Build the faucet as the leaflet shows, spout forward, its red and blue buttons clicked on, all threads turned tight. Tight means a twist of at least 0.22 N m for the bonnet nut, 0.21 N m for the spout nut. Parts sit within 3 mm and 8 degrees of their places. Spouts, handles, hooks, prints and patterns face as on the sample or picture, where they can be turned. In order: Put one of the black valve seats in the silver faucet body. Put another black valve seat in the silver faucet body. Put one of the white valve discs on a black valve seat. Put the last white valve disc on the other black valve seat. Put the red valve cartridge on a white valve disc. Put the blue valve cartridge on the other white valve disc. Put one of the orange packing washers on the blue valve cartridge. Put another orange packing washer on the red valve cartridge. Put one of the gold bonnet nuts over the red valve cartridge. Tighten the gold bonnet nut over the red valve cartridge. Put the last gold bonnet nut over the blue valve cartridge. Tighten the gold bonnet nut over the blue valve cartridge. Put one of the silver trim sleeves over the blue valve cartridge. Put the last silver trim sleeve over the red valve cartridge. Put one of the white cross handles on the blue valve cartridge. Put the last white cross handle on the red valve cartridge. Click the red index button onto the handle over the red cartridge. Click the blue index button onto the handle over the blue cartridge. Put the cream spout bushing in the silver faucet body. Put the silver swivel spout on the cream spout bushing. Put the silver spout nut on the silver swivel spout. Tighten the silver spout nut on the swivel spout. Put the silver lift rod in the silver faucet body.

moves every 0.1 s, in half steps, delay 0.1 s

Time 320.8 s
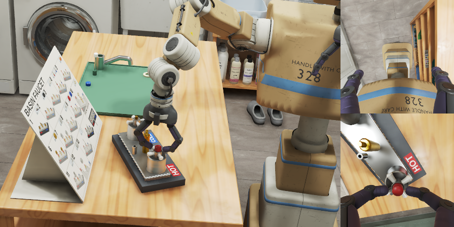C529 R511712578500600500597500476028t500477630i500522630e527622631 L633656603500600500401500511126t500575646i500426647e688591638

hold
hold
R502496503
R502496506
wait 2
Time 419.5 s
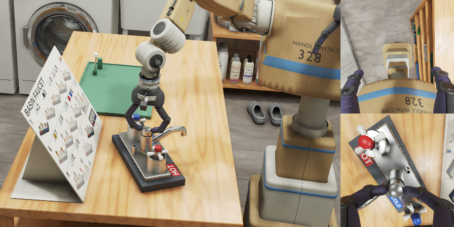C529 R501710599500600500403500525026t500475630i500518630e526614648 L634646618500600500401500512126t500575646i500426647e690581655

R505496504500606500500t500516492i500480488
R502498503500610500500t500514493i500479488
R504498502500610500500t500515493i500477487
R504498502500610500500
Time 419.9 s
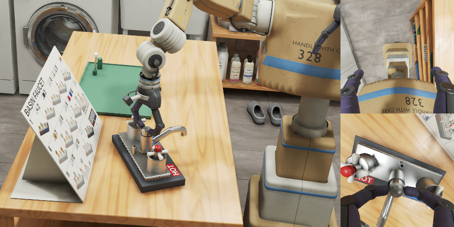C529 R502710599500600500459500591024t500478630i500518630e523617649 L635646618500600500401500512126t500575646i500426647e690581655

R504498502500610500500e489526498
R504498502500612500500
R503498500500608500500
R503500500500610500500
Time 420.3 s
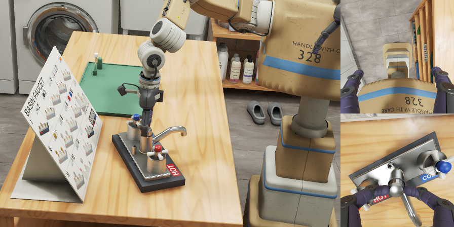C529 R502710599500600500529500596023t500479630i500519631e521621650 L634646618500600500401500512126t500575646i500426647e690581655

R503500500500612500500
R503500500500610500500
R502500499500612500500e501508494
R502500499498610501500
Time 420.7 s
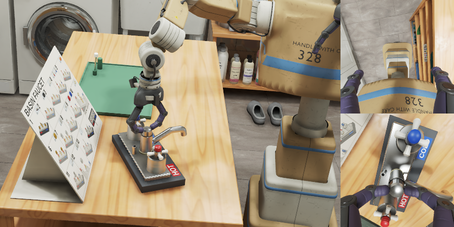C529 R502710599500600500594500533023t500479630i500519631e520624649 L635646618500600500401500512126t500575646i500426647e690581655

R502500499498610501500e502504493
R500500497500610500500
R499500498500610500500e506502491
R499500498500610500500
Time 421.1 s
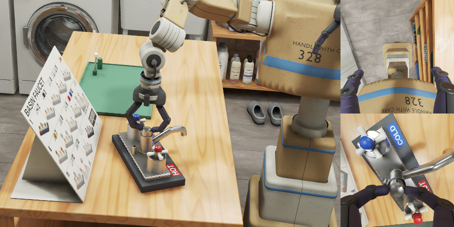C529 R502710599500600500593500462023t500479630i500519631e520624649 L635646618500600500401500512126t500575646i500426647e690581655

R499500498500608500500e504502495
R497500500498610501500
R497500500498612501500e502502493
R497500500500612500500e505500494
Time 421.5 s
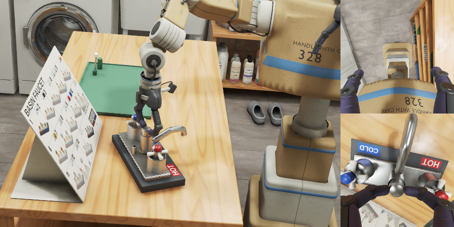C529 R502710599500600500536500407023t500479630i500519631e519624649 L635646618500600500401500512126t500575646i500426647e690581655

R497500500500612500500e505500494
R497500502500612500500
R497500502498612501500e500502497
R498500504498602501500
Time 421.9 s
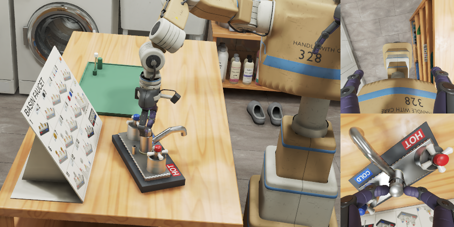C529 R502710598500600500456500410023t500478630i500519631e520624649 L635646618500600500401500512126t500575646i500426647e690581655

R498500504500566500500
R498500504500526500500
hold
hold
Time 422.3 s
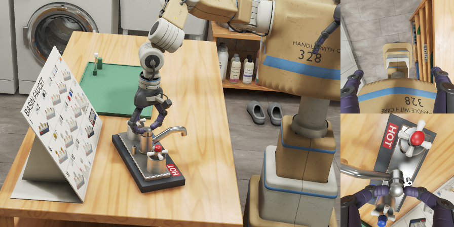C529 R502710598500600500424500434023t500478630i500518631e519625649 L635646618500600500401500512126t500575646i500426647e690581655

R502496503500500500500
hold
hold
hold
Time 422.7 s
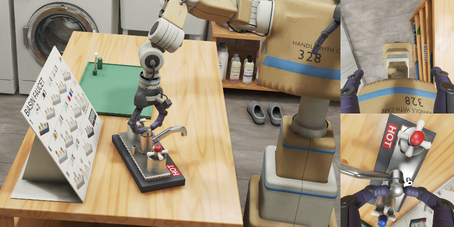C529 R502710598500600500424500435023t500478630i500518631e519625649 L634646618500600500401500512126t500575646i500426647e690581655

hold
R502496503500508500500t500516491i500475483
R502496503500518500500t500517490i500473481
R502496503500524500500
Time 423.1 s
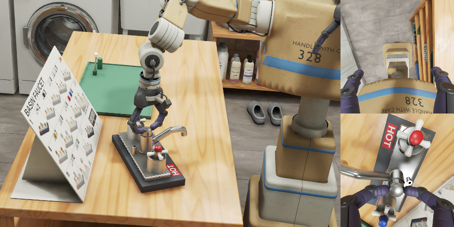C529 R502710598501600500419500441023t500478630i500518631e519625649 L634646618500600500401500512126t500575646i500426647e690581655

R502496503498522501500
R502496503498514501500
hold
hold
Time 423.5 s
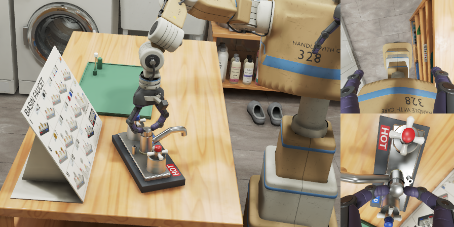C529 R502710598500600499415500447023t500478630i500518631e519625649 L635646618500600500401500512126t500575646i500426647e690581655

R502496503500510500500t500518489i500472479
R502496503500520500500t500519489i500471479e505498494
R501496504500522500500i500471478
R501496504500522500500
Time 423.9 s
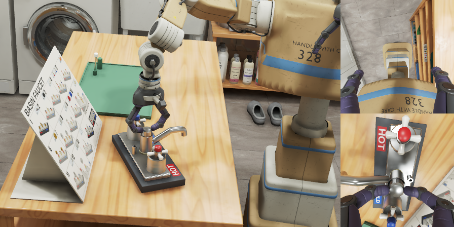C529 R502710598500600500410500456023t500478630i500518631e519625649 L635646618500600500401500512126t500575646i500426647e690581655

hold
R502498503
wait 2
R502498503501510502500t500521487i500469477
R502498503501518502500i500469476
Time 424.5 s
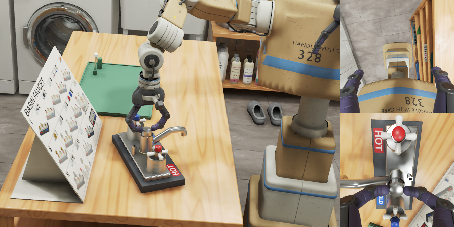C529 R502710598501600500408500462023t500478631i500518631e519625649 L635646618500600500401500512126t500575646i500426647e690581655

R502498503498520501500
R504498505498518501500
R502498503500512500500
hold
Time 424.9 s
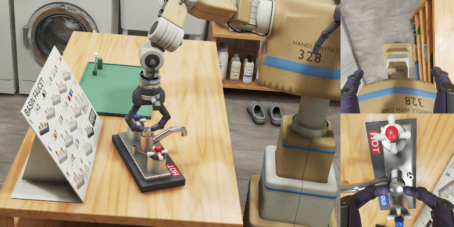C529 R502710599500600500404500474023t500479631i500518631e519625649 L634646618500600500401500512126t500575646i500426647e690581655

hold
R504498502498498501500t500516490i500475483
R504498502498496501500t500506497i500490496
R504498502500494500500t500499500i500501500
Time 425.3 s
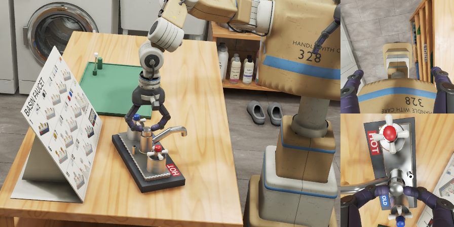C529 R502710599500600500404500473023t500478631i500518631e519625649 L634646618500600500401500512126t500575646i500426647e690581655

R504498502500490500500t500497500i500503500
R504498502500482500500t500494500i500505500
R502498503500470500500t500494500i500508500
R504498502500438500500t500498500i500506500
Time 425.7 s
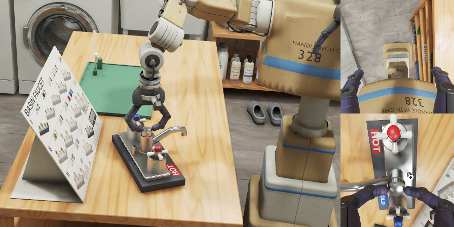C529 R502710599500600500407500464030t500474631i500521631e519625649 L635646618500600500401500512126t500575646i500426647e690581655

R504496502500406500500i500503500
R504496502498392501500t500502500
R504496502498390501500
R504496502500390500500
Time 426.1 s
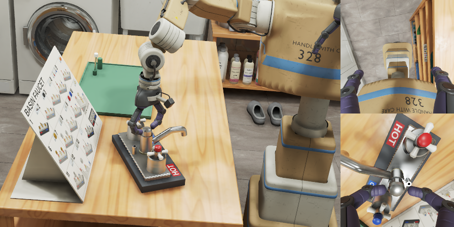C529 R502710599500600500450500413035t500474631i500526631e520622650 L635646618500600500401500512126t500575646i500426647e690581655

R504496502500390500500
R504496502500390500500
R502498503500390500500
R504496502500390500500
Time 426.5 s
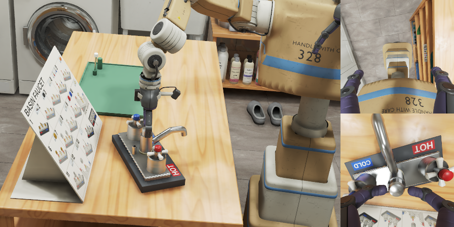C529 R502710599500600500539500408035t500474631i500526631e523618649 L635646618500600500401500512126t500575646i500426647e690581655

R502496503501390502500
R502496503500390503500
R502496503500398500500
R504496505500436500500e502502496
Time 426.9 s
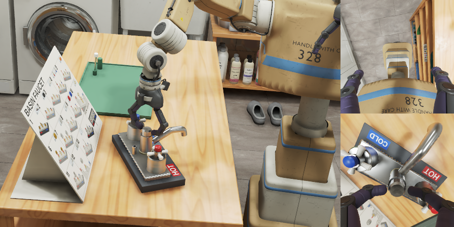C529 R502710599499600500590500456035t500474631i500526631e526615648 L635646618500600500401500512126t500575646i500426647e690581655

hold
hold
hold
R504498502500502500500t500505500i500495500
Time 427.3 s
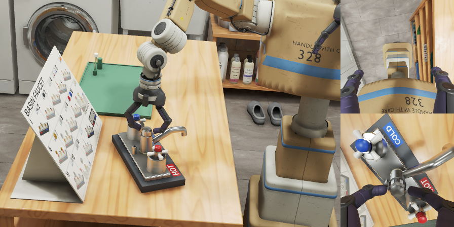C529 R502710599500600500596500474035t500474631i500526631e525615648 L634646618500600500401500512126t500575646i500426647e690581655

R503498500500504500500
R503496500500508500500i500495500
R504496502500510500500t500497499i500495500
R502496503500516500500t500500498i500496498
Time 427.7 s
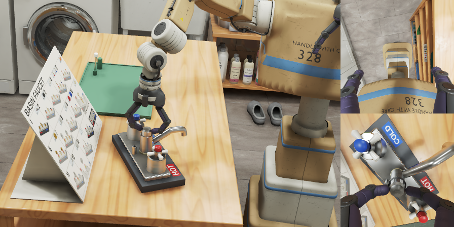C529 R502710599500600500595500470027t500478631i500521631e525615648 L634646618500600500401500512126t500575646i500426647e690581655

R502496503500526500500t500507496i500488494
R501496502500536500500t500513493i500480488
R501498502500542500500t500512495
R502500503500544500500t500514494i500480489
